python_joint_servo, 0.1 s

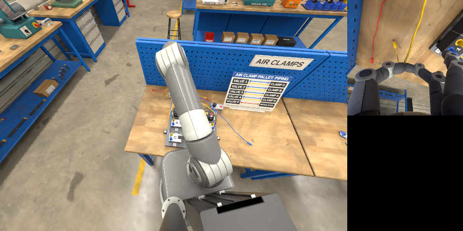R joints -16 55 -29 75 -120 -76 -10, 706 41 162, -7 20 -98, -99 -14 4, 0, tips 0 -12 158, 30 95 177, 0 5 162, -30 94 176. Torso joints 876. Base. Camera 7 143 890, 51 -10 -85, -19 -98 0
arm.servo_j([-0.280, 0.953, -0.505, 1.317, -2.087, -1.335, -0.171])
arm.gripper.move(0.000)
arm.move_thumb(0.000, -0.012, 0.158)
arm.move_index(0.030, 0.095, 0.177)
arm.move_middle(0.000, 0.005, 0.162)
arm.move_ring(-0.030, 0.094, 0.176)
torso.move(0.876)
base.move(0.000, 0.000, 0.000)

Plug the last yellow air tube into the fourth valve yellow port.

arm.servo_j([-0.315, 1.008, -0.485, 1.307, -2.120, -1.298, -0.304])
arm.move_thumb(0.000, 0.013, 0.138)
arm.move_middle(0.000, -0.033, 0.125)
